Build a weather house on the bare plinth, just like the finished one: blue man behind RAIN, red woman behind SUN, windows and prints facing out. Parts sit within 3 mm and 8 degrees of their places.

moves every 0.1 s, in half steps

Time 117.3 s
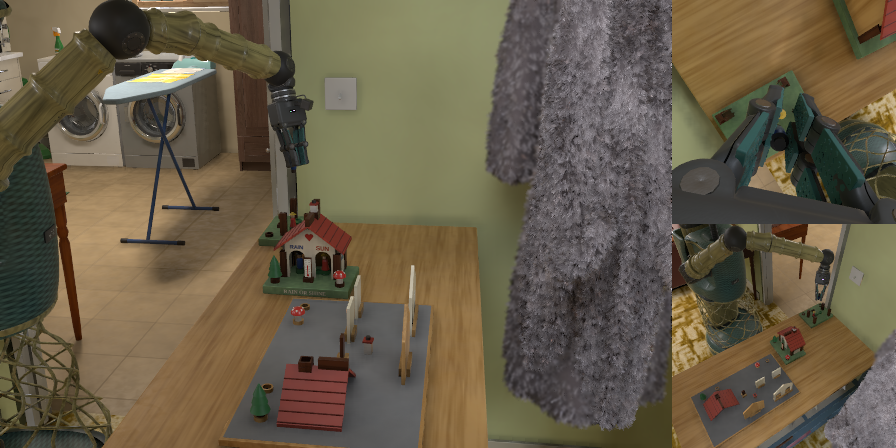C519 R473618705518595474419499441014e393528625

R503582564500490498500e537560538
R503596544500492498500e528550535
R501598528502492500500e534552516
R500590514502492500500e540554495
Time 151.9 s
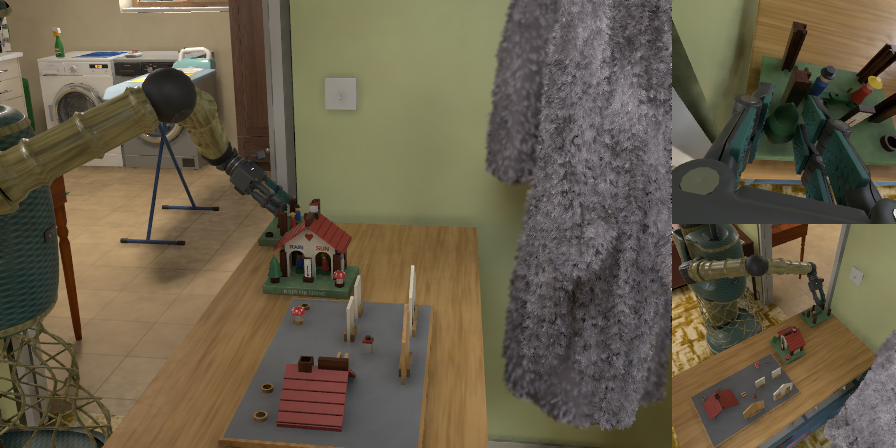C519 R459654730575560474467500406030e411563638

R500506500
R500506500
R500506500
R500506500
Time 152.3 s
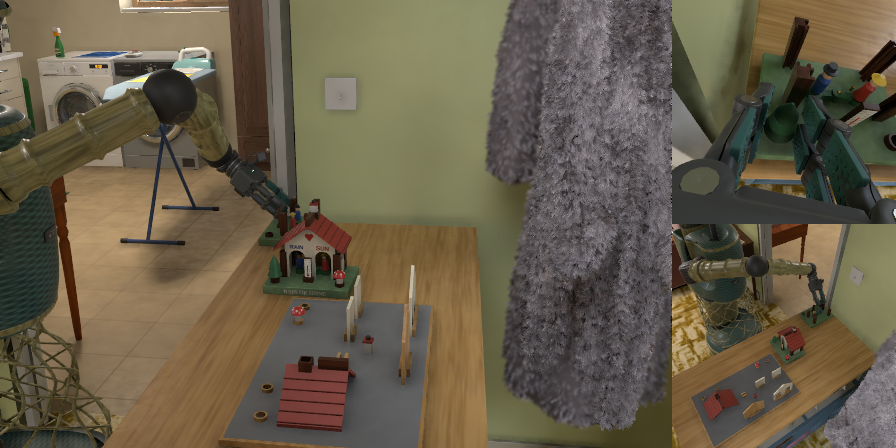C519 R459655730575560474467500406030e412564639

hold
hold
R500502500500500500511
hold
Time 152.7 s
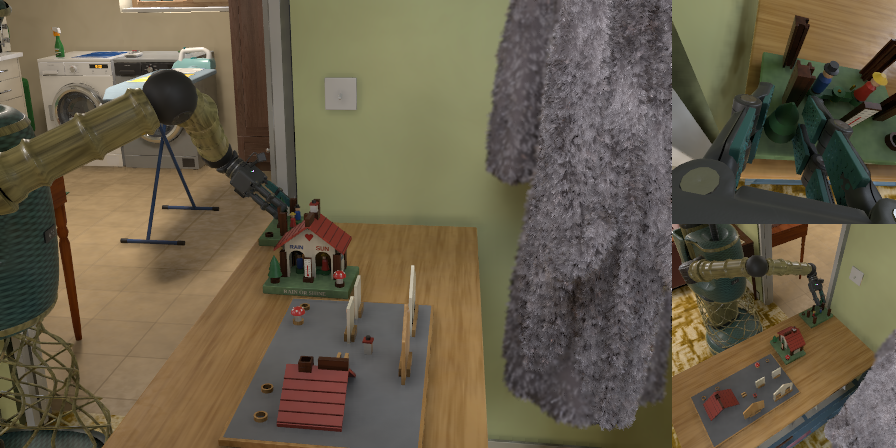C519 R459656730575560474467500406037e412564639

hold
hold
hold
hold
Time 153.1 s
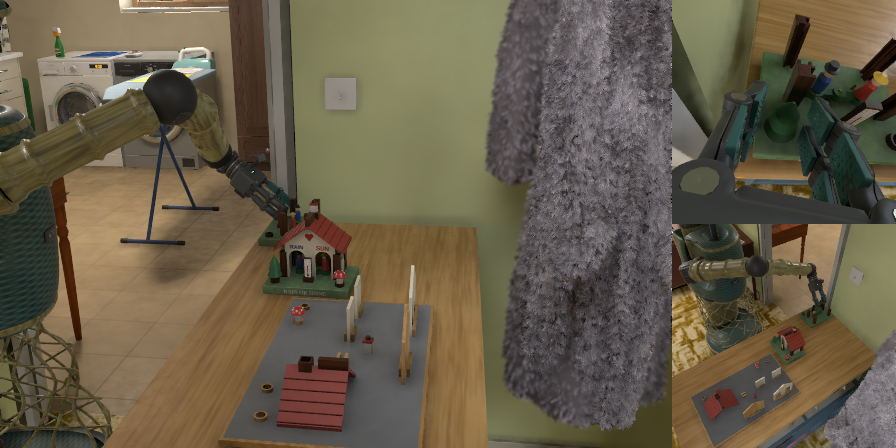C519 R459656730575560474467500406042e412564639

hold
hold
hold
hold
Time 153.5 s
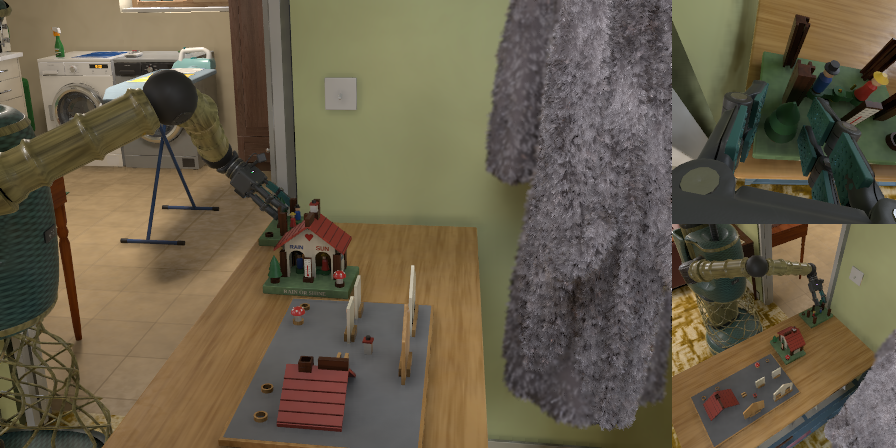C519 R459656730575560474467500406042e412564639

hold
R498476500
R498450500
R498422498
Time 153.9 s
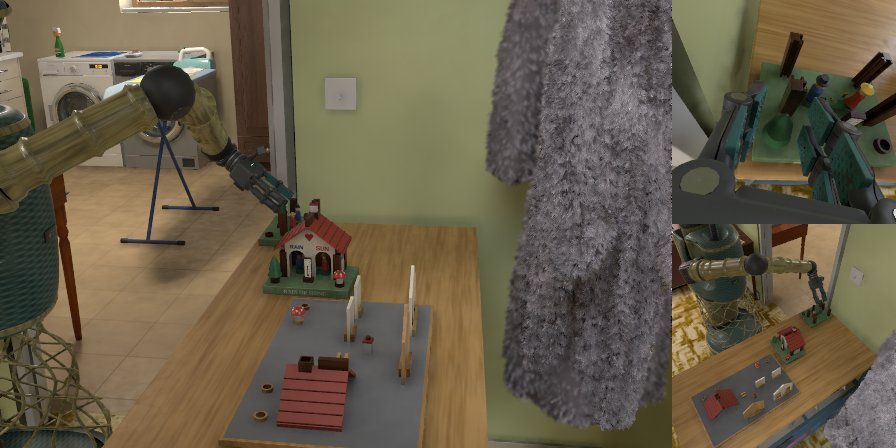C519 R459649730575560474467500406042e411561638

R500406498500500500507
R501396494
R501394488500498500500
R501394476500496500500
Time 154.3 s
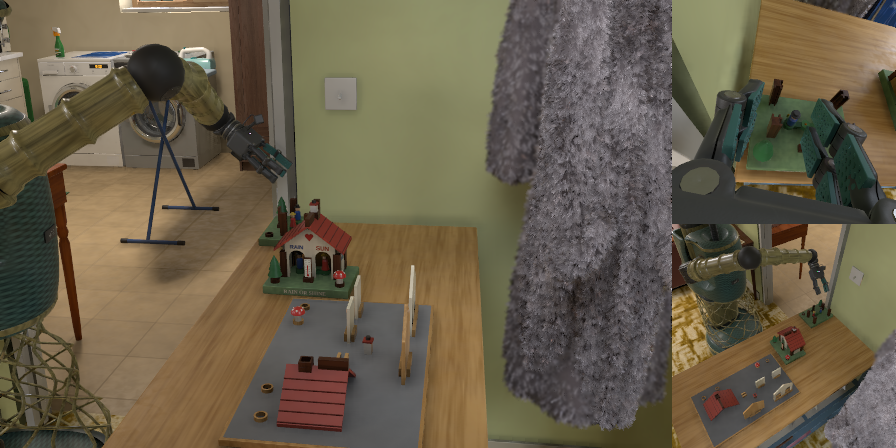C519 R459626728576560475468500405049e407550631

R505400459500496500500
R509418437500496500500
R509438418500494500500
R511464402500494500500
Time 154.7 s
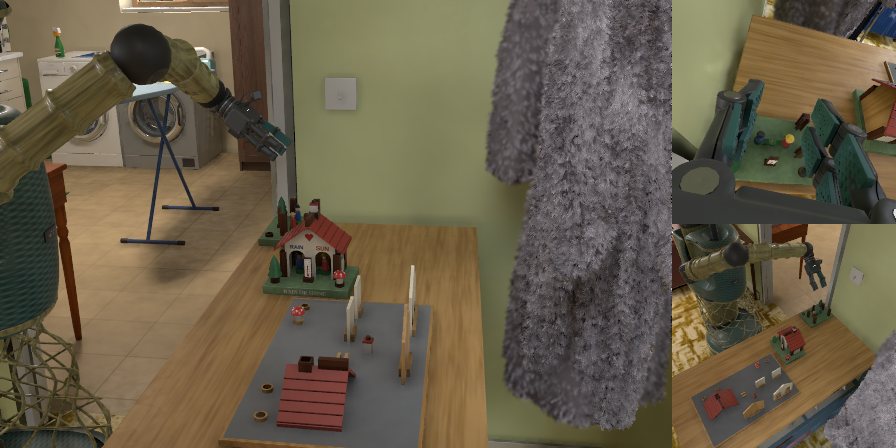C519 R460610714577560478473500404049e405539614

R512486394500496500500
R514498392498496500500
R514498394498496500500
R512498392500496502500
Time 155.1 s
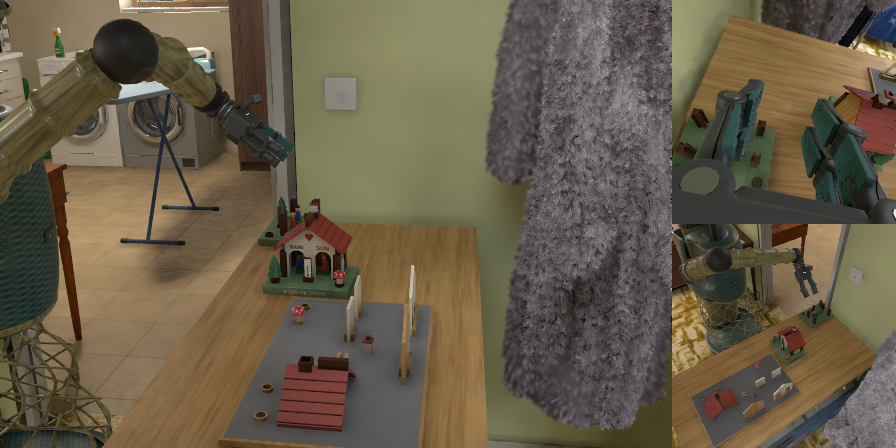C519 R463609690577560481476500403049e405535591

R512500392500494502500
R514502392500494500500
R512500392500494500500
R512500392498494502500
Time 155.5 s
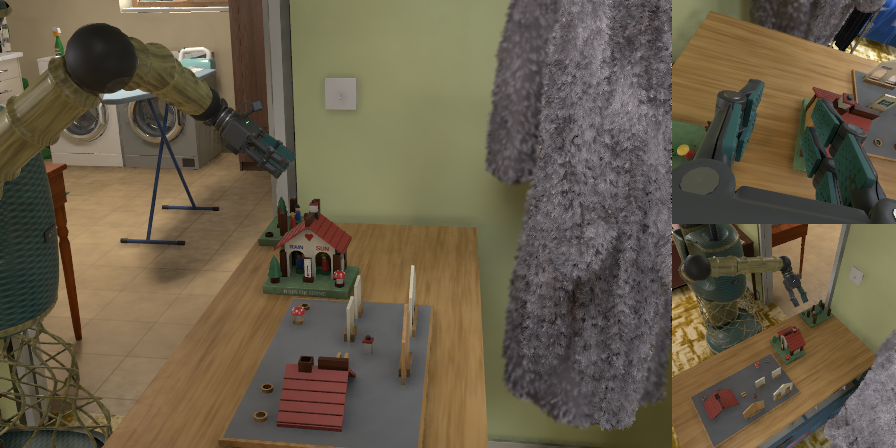C519 R466609666578561485481500402049e401535565

R512498392498494502500
R514500392500496500500
R512500392500496500500
R512500394500494500500
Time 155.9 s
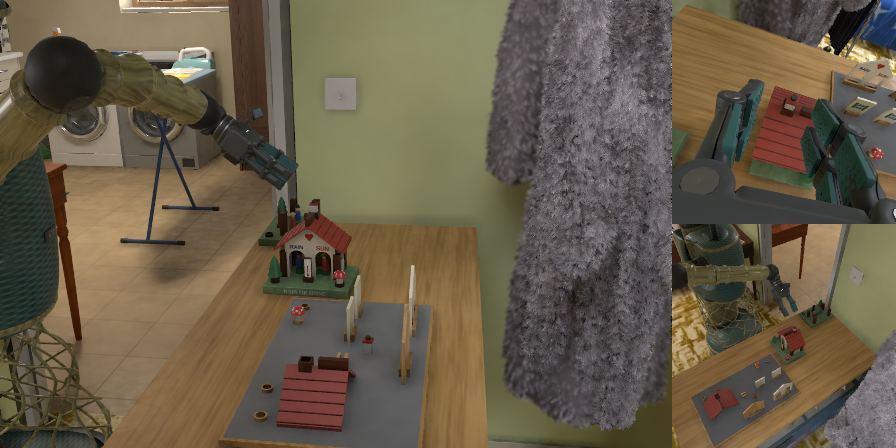C519 R469609643578561488486500401049e393538541

R512500392500494500500e455532390
R512500392500494500500
R512500392500494502500
R512498392500494502500
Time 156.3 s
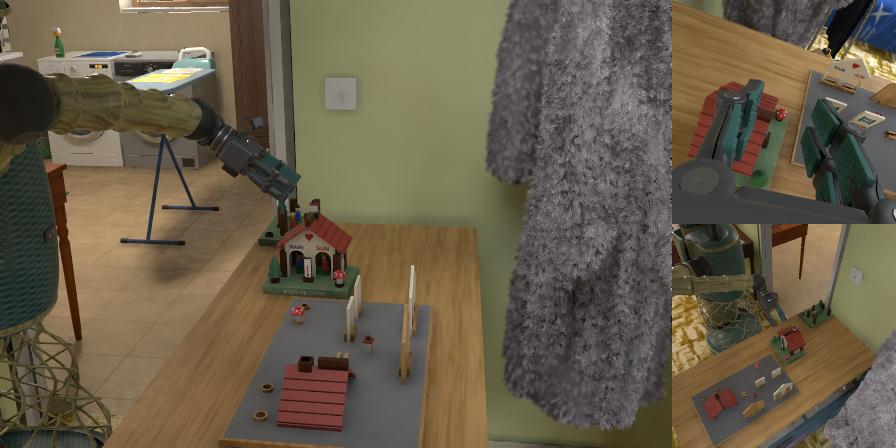C519 R472609619578562493491500400049e382545517

R512498394498494500500
R512502392498496500500
R512504394500496500500
R512514396500494500500
